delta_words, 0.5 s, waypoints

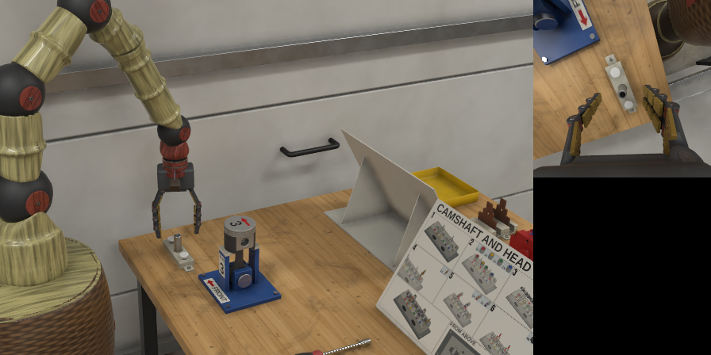R -210 1009 1754, 0 100 -1, -99 0 -13, 85. Base. Camera 1092, 1 44 90, 100 -2 0

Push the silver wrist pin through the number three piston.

R down 13 tipaway 0 close 53 B500500500
